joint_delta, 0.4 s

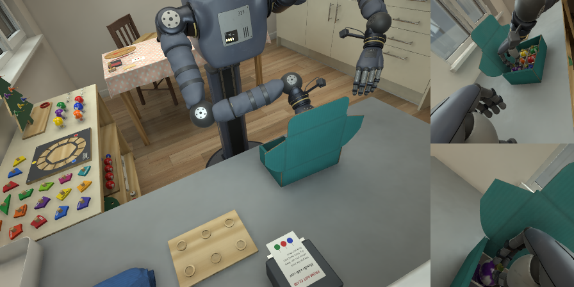R joints 42 5 -72 95 -9 -88 73, 535 71 837, 27 -1 -96, 96 -2 27, 7, tips 15 33 124, 23 53 125, 7 57 125, -10 43 56, -22 42 51. L joints 27 91 -48 119 112 -30 -43, 424 313 906, 11 -13 -98, -63 76 -17, 50, tips 15 -14 124, 22 -80 125, 4 -79 125, -13 -80 121, -28 -82 109. Torso joints 687. Base. Camera 997 -373 1410, -74 17 -65, 36 92 -17

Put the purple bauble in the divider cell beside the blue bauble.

R496502486482495520518493t501513496i499494498m500494497r500500500l500500500 L501501501500501499500500t500500500i500500500m500500500r500500500 T499 B500500500
